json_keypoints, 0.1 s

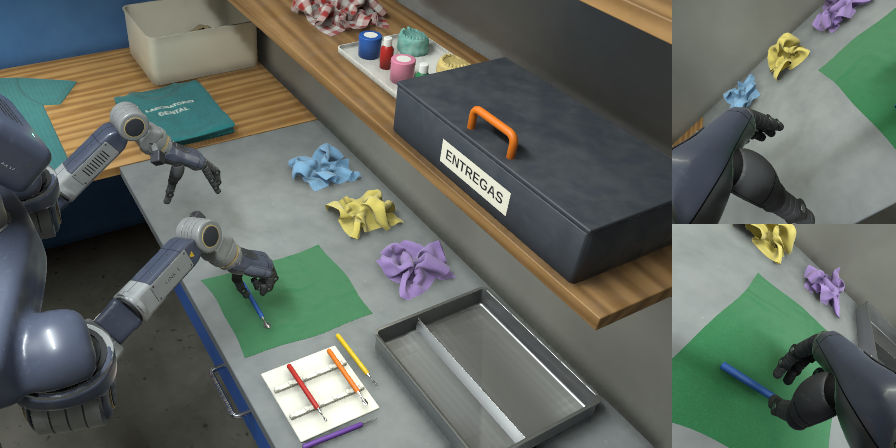R 484 197 45, 0 0 -100, 100 3 0, 19, tips 15 30 124, 24 64 125, 6 64 125, -10 40 66, -22 39 59. L 434 449 153, 0 0 -100, -100 0 0, 96, tips 15 12 123, 21 -106 124, 4 -106 125, -13 -107 122, -28 -104 102. Base. Camera 99 -885 1126, 37 69 -62, 89 -44 4
{"right": {"points": [483.1, 196.3, 165.4, 463.8, 196.1, 45.3, 503.3, 197.2, 45.4], "thumb": [15.1, 29.5, 123.7], "index": [23.5, 63.8, 125.2], "middle": [6.2, 64.1, 124.9], "ring": [-10.0, 40.1, 65.9], "little": [-21.6, 39.3, 59.4]}, "left": {"points": [434.4, 449.0, 273.1, 376.1, 448.7, 153.3, 492.1, 448.7, 153.0], "thumb": [15.0, 12.0, 123.1], "index": [21.1, -105.7, 124.2], "middle": [4.0, -106.2, 125.3], "ring": [-12.5, -106.9, 121.5], "little": [-28.1, -104.4, 102.2]}, "base": [0.0, 0.0, 0.000]}

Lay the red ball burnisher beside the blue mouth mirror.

{"right": {"points": [482.7, 166.8, 185.7, 462.7, 166.3, 65.6, 502.8, 167.4, 65.7], "thumb": [15.1, 29.6, 124.0], "index": [23.5, 63.9, 125.2], "middle": [6.2, 64.5, 125.3], "ring": [-10.0, 40.0, 65.9], "little": [-20.9, 39.2, 58.7]}, "left": {"points": [434.2, 448.6, 273.3, 376.0, 448.5, 153.4, 492.0, 448.4, 153.2]}}
